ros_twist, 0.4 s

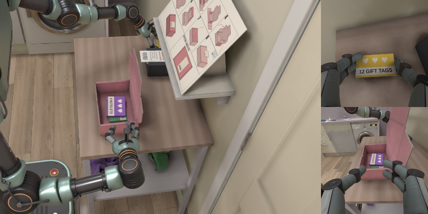R 459 -152 961, -1 95 -31, 100 1 0, 33, tips 0 -26 146, 12 24 147, -12 24 147. L 731 453 820, 65 -10 -76, -25 -97 -9, 69, tips 0 48 145, 12 -31 146, -12 -44 147. Base. Camera 345 -886 1967, 21 61 -76, 97 -20 10

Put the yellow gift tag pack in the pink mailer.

right_twist: {linear: {x: 0.001, y: 0.001, z: 0.000}, angular: {x: 0.00, y: 0.00, z: 0.00}}
right_gripper: {position: 0.032}
right_thumb: {thumb_x: 0.000, thumb_y: 0.000, thumb_z: 0.000}
right_index: {index_x: 0.000, index_y: 0.000, index_z: 0.000}
right_middle: {middle_x: 0.000, middle_y: 0.000, middle_z: 0.000}
left_twist: {linear: {x: 0.001, y: 0.001, z: 0.064}, angular: {x: -0.03, y: 0.04, z: -0.02}}
left_gripper: {position: 0.054}
left_thumb: {thumb_x: 0.000, thumb_y: 0.007, thumb_z: 0.001}
left_index: {index_x: 0.000, index_y: -0.007, index_z: 0.001}
left_middle: {middle_x: 0.000, middle_y: -0.002, middle_z: 0.000}
cmd_vel: {linear: {x: 0.000, y: 0.000}, angular: {z: 0.000}}
